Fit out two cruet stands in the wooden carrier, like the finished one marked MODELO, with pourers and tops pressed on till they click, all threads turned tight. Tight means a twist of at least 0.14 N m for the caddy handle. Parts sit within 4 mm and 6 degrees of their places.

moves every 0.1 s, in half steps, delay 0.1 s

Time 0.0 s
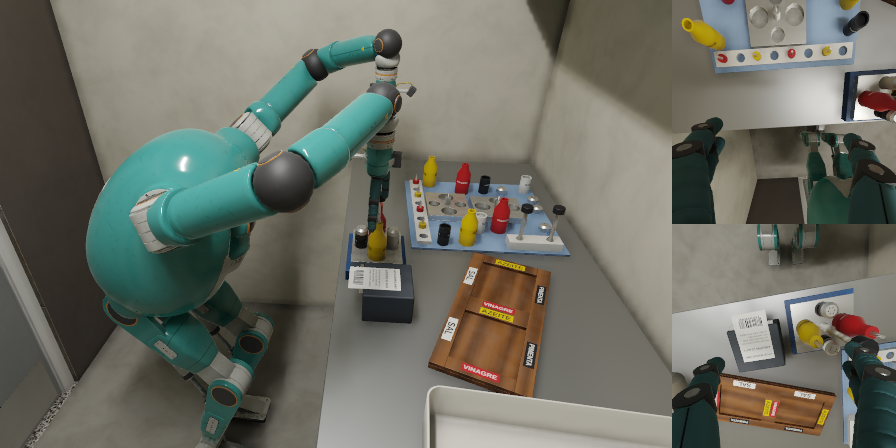C531 R522619466500600500520500598126t500425646i512574647m488574647e481573405 L533609557499600500481500402126t500575645i512426647m488426647e484575608

hold
R500494500e508512499 L500494500e506506501
R498478500e520526498 L498478500e514508502
R498460500500500498500e525524503 L498460500500500498500e518500502
R500448500e519510510 L498448500e518490498
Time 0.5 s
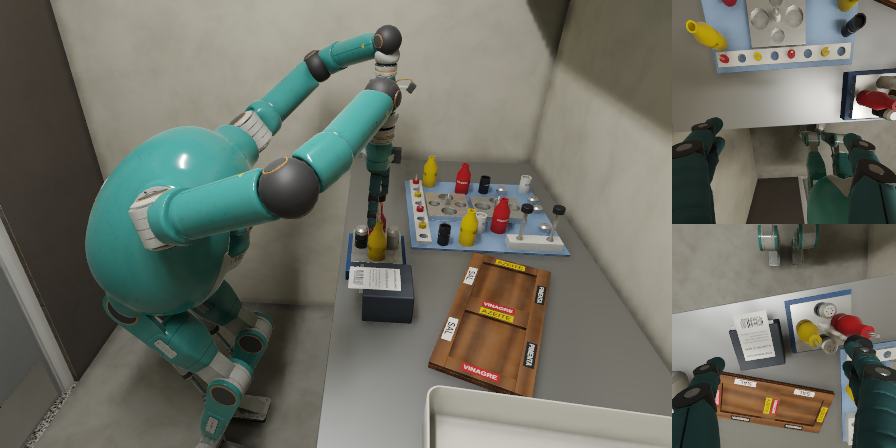C531 R522615466501600500520500598126t500425646i512574647m488574647e483576405 L533606557500600500481500402126t500575645i512426647m488426647e486575608

R500444500e516502514 L498444502e521488491
R498452500e512496517 L500450500e515480492
R500460500e508492515 L502458500e503468496
R502474500e504494514 L502472500e500468498
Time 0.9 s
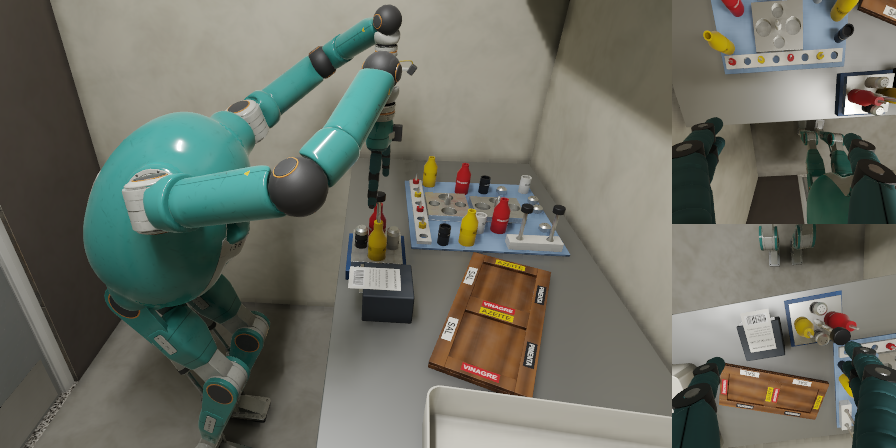C531 R522603466502600500520500598126t500425646i512574647m488574647e486577407 L533594557500600500481500402126t500575645i512426647m488426647e489572607

R504492500500500502500e501496508 L502490498500500502500e498476500
R502504500 L504504500e500490500
hold
hold
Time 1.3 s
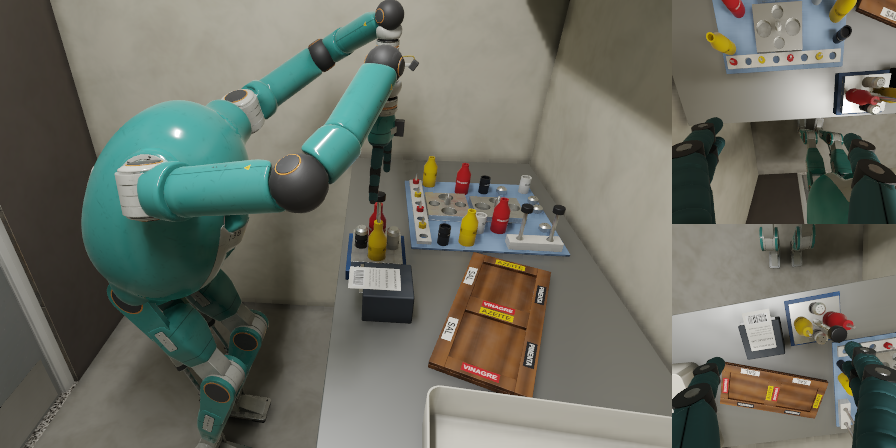C531 R522602466500600500520500598126t500425646i512574647m488574647e486576408 L533593557499600500481500402126t500575645i512426647m488426647e489567607

R500496500
hold
B501501496
B504504486
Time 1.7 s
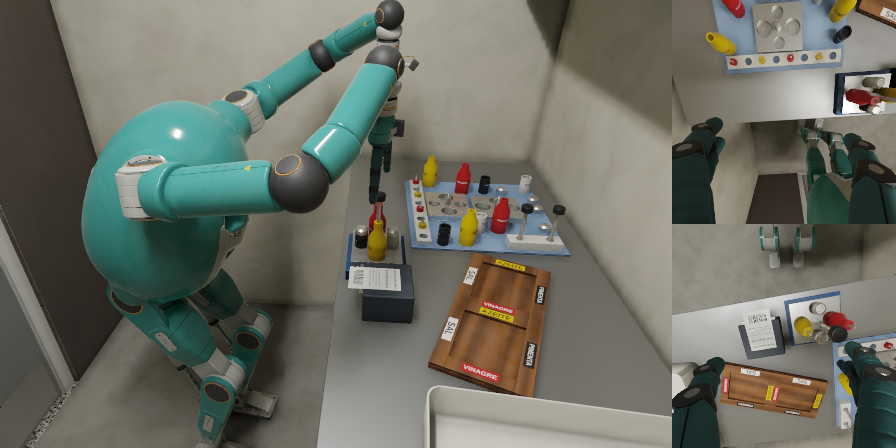C531 R522602466501600500520500598126t500425646i512574647m488574647e486576408 L533593557499600500481500402126t500575645i512426647m488426647e489568607

B508508472
B511512459
B514516449
B517518440
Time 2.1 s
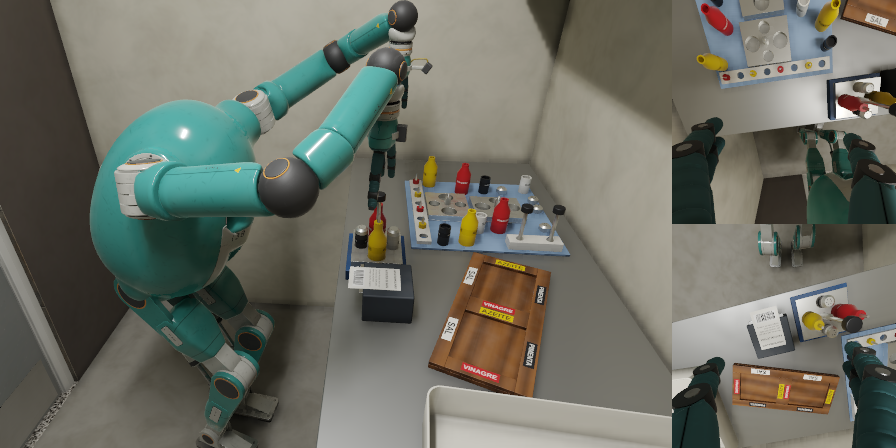C531 R523602458501600500529500596126t500425646i512574647m488574647e483576405 L543592548499600500472500404126t500575645i512426647m488426647e501568603

L500500500 B519520432
B521521427
B522522424
B522521424
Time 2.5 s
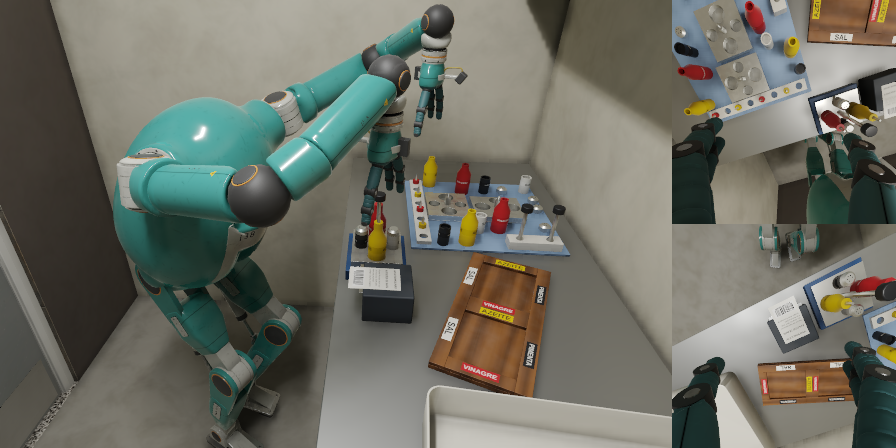C531 R522602441501600500548500588126t500425646i512574647m488574647e472576398 L560592525499600500452500412126t500575645i512426647m488426647e529568588

B521520427
B519519432
B517518438
B515516446
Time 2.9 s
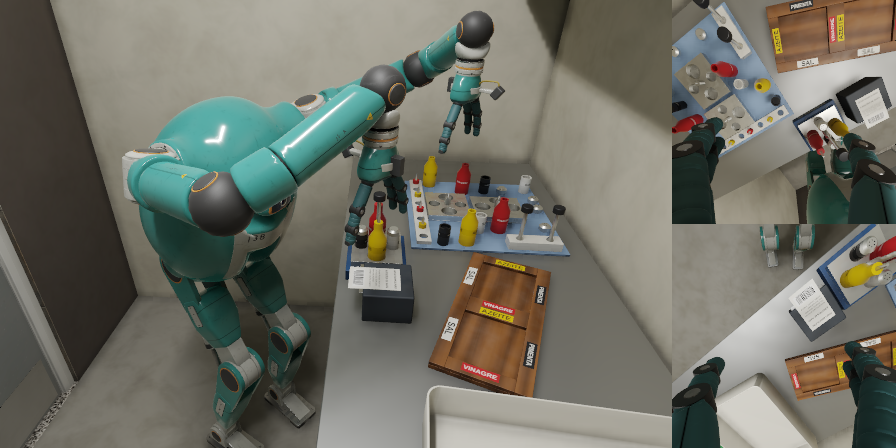C531 R518602424501600500566500575126t500425646i512574647m488574647e459576392 L573593497499600500435500424126t500575645i512426647m488426647e556568565

B512513457
B508509470
B504505483
hold
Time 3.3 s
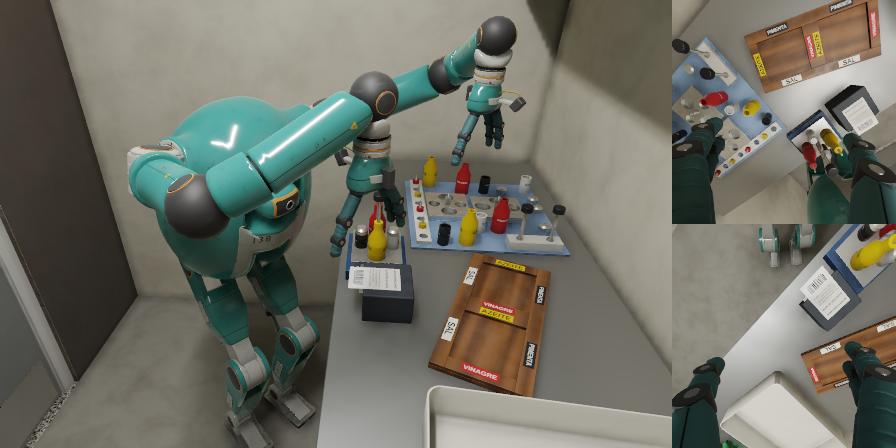C531 R514602415500600500574500567126t500425646i512574647m488574647e451576390 L577593481499600501426500432126t500575645i512426647m488426647e571568549

hold
hold
hold
hold
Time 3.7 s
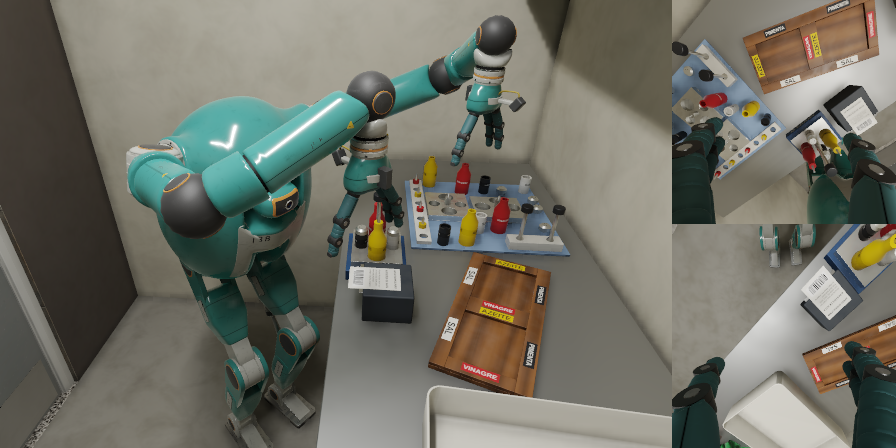C531 R514602415501600500574500567126t500425646i512574647m488574647e450576390 L577592481499600500426500433126t500575645i512426647m488426647e571568548

R481500492500502500500e476494489 L502510514t500493500i500507500m500507500
R460500485500506500500e453482480 L504522530500498500500t500488500i500512500m500512500e491496541
R447498478500508500500e433470476 L504534546t500489500i500511500m500511500
R441498477500510500500e427468477 L505542558500498500500t500491500i500511500m500511500
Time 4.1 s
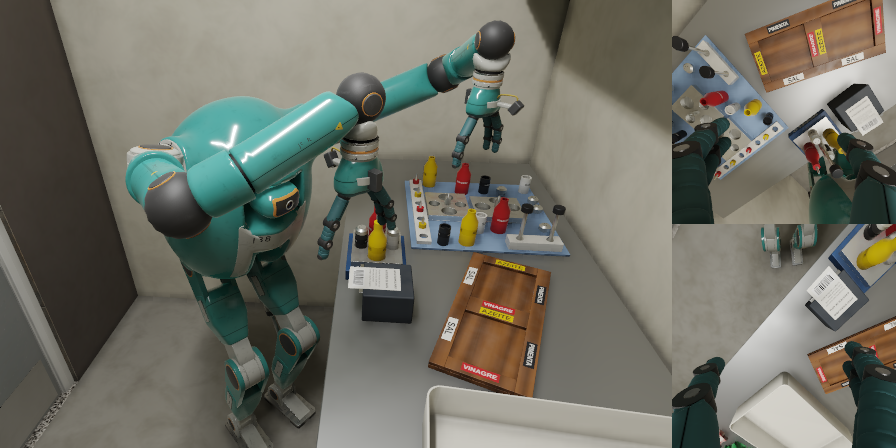C531 R509602412501600499576500565126t500425646i512574647m488574647e446574388 L577596485499600500427500432114t500566646i512435647m488435647e571567552

R433500476500512500500e415466480 L511554571500498500500t500493500i500511500m500511500
R427500477500512500500e415476482 L512564581500496500500t500494500i500511500m500511500
R421498477502512500500e417490484 L511568589500496500500t500494500i500511500m500511500
R416500476502512502500e418500486 L512570595500496500500t500494500i500511500m500511500
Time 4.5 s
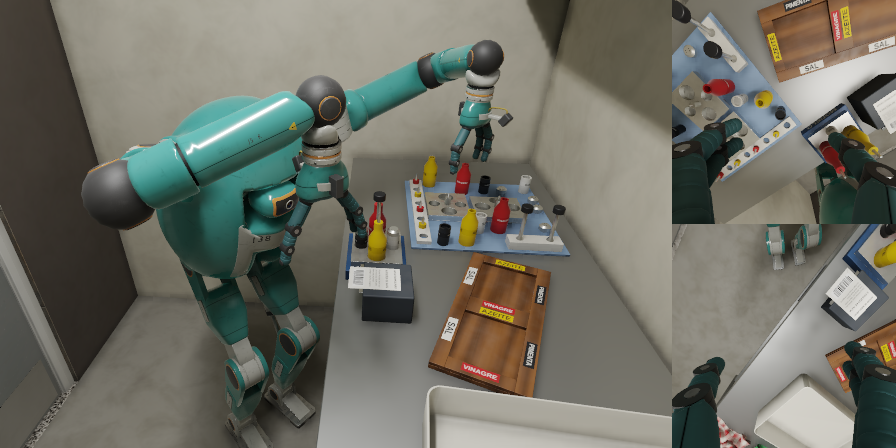C531 R494602407501600499581500558126t500425646i512574647m488574647e428567383 L579608501499600500428500431092t500557646i512448647m488448647e565570569

R412500476500512502500e410504489 L512570595500496498500t500493500i500511500m500511500
R409498479500514500500e405502496 L514570595500496498500t500492500i500511500m500511500
R405500481500514500500e403504502 L511572593500496500500t500491500i500512500m500512500
R403500484500514502500e401500510 L512572595500496500500t500491500i500512500m500512500
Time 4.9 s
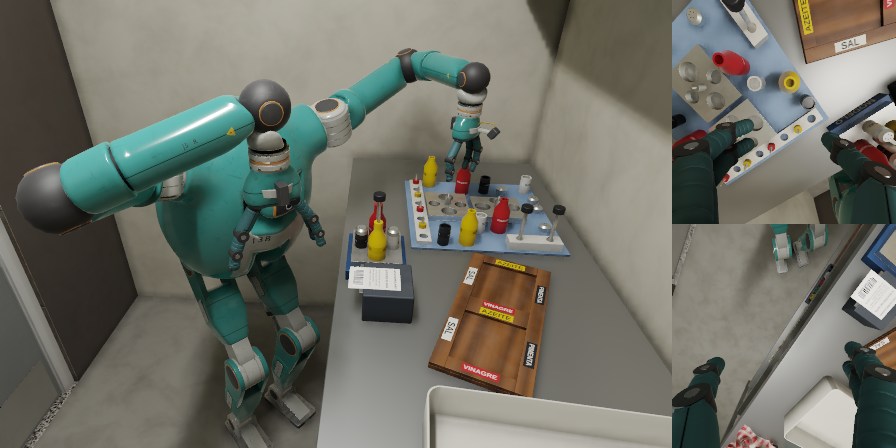C531 R475602402501600500587499550126t500425646i512574647m488574647e409568381 L581624522500600500430500428071t500549646i512461647m488461647e552571588

R403500484500514502500 L512572595502496500500t500491500i500512500m500512500
R404498486500514502500 L513572591502496500500t500491500i500513500m500513500
R404498490500514502500 L510568583500496500500t500489500i500506500m500506500
R404500492500514500500 L509562575t500488500i500506500m500506500
